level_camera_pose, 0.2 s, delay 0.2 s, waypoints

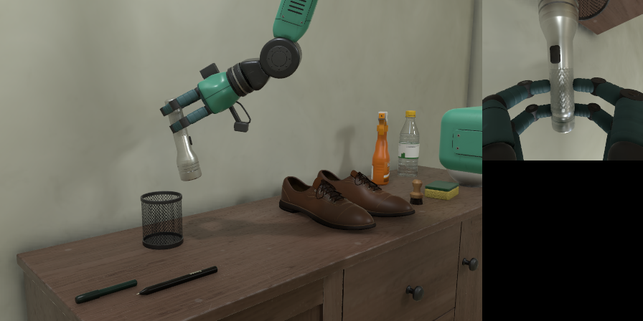R -140 83 940, -85 47 22, -22 7 -97, 22, tips 18 -20 129, 18 19 130, -18 18 128, -18 -18 128. Camera 329, 0 17 98, 100 1 0
R465521485415547522478507403022t500500500i500500500m500500500r500500500

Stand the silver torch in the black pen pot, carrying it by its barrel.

R459521482408534517482502402008t501515491i500475484m500478487r500522487
